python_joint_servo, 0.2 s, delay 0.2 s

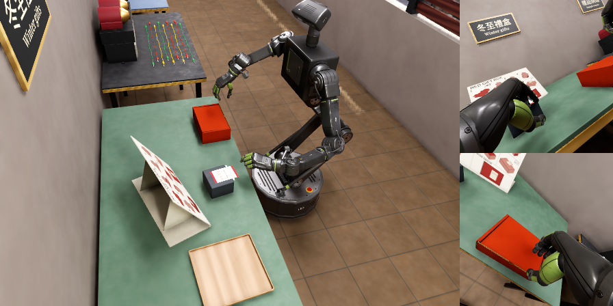R joints 61 14 -53 111 29 -113 60, 481 -30 184, -1 -2 -100, 100 0 -1, 36, tips 15 21 124, 21 73 126, 4 73 126, -12 73 121, -27 75 110. L joints -2 37 19 87 -68 50 116, 500 383 79, 57 -49 -66, -66 21 -72, 17, tips 15 -24 124, 15 -69 125, 6 -43 74, -10 -41 66, -21 -39 60. Torso joints 382. Base. Camera 952 1419 1198, -25 -69 -68, -95 31 3
right.servo_j([1.060, 0.241, -0.917, 1.929, 0.512, -1.979, 1.046])
right.gripper.move(0.036)
right.move_thumb(0.015, 0.021, 0.124)
right.move_index(0.021, 0.073, 0.126)
right.move_middle(0.004, 0.073, 0.126)
right.move_ring(-0.012, 0.073, 0.121)
right.move_little(-0.027, 0.075, 0.110)
left.servo_j([-0.036, 0.644, 0.335, 1.526, -1.182, 0.869, 2.028])
left.gripper.move(0.017)
left.move_thumb(0.015, -0.024, 0.124)
left.move_index(0.015, -0.069, 0.125)
left.move_middle(0.006, -0.043, 0.074)
left.move_ring(-0.010, -0.041, 0.066)
left.move_little(-0.021, -0.039, 0.060)
torso.move(0.382)
base.move(0.000, 0.000, 0.000)

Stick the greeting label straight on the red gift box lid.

right.servo_j([1.063, 0.239, -0.916, 1.928, 0.514, -1.981, 1.045])
right.move_index(0.021, 0.072, 0.126)
left.servo_j([0.012, 0.467, 0.505, 1.436, -1.119, 0.890, 1.664])
torso.move(0.381)
